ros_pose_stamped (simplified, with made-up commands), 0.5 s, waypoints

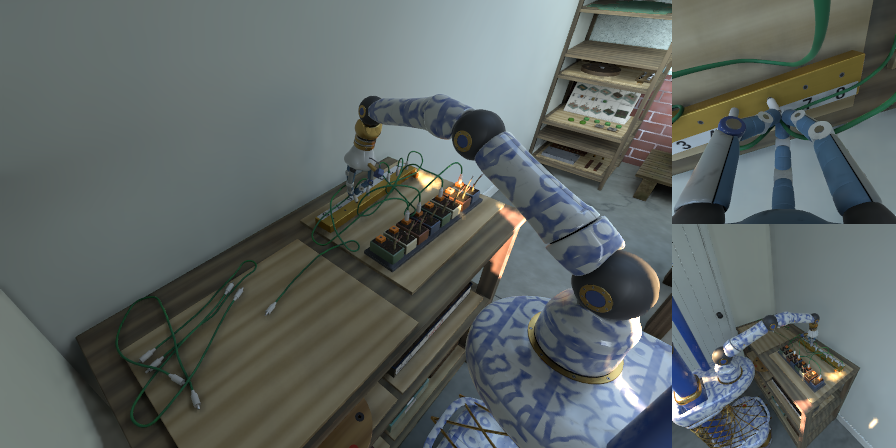R 714 -99 929, 16 14 -98, 70 69 21, 2, tips 0 -13 147, 6 2 149, -7 2 149. Base. Camera 99 584 1537, 55 -55 -63, -72 -69 -3
pose: {position: {x: 0.7145, y: -0.0994, z: 0.9288}, orientation: {x: 0.384, y: 0.917, z: 0.094, w: 0.048}}
gripper: {position: 0.0018}
thumb: {thumb_x: 0.0000, thumb_y: -0.0133, thumb_z: 0.1470}
index: {index_x: 0.0062, index_y: 0.0021, index_z: 0.1494}
middle: {middle_x: -0.0065, middle_y: 0.0018, middle_z: 0.1494}
base: {forward: 0.0000, left: 0.0000, turn_left: 0.000}

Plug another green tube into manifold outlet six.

pose: {position: {x: 0.7078, y: -0.1069, z: 0.9183}, orientation: {x: 0.384, y: 0.923, z: 0.022, w: 0.026}}
gripper: {position: 0.0017}
thumb: {thumb_x: 0.0000, thumb_y: -0.0045, thumb_z: 0.1429}
index: {index_x: -0.0098, index_y: -0.0056, index_z: 0.1399}
middle: {middle_x: 0.0100, middle_y: -0.0058, middle_z: 0.1400}
base: {forward: 0.0000, left: -0.0001, turn_left: 0.000}
